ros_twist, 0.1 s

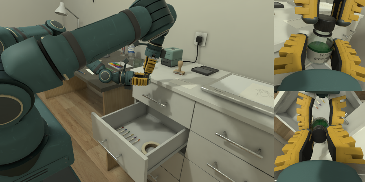R 638 0 417, -18 14 -97, 59 81 1, 20. L 634 3 364, 67 -74 0, -74 -67 0, 38. Camera 58 -566 692, 61 67 -44, 75 -66 3

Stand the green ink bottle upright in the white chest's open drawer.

right_twist: {linear: {x: -0.003, y: -0.001, z: -0.002}, angular: {x: -0.01, y: 0.02, z: -1.67}}
right_gripper: {position: 0.008}
left_twist: {linear: {x: 0.000, y: -0.001, z: 0.000}, angular: {x: 0.00, y: 0.00, z: 0.00}}
left_gripper: {position: 0.028}
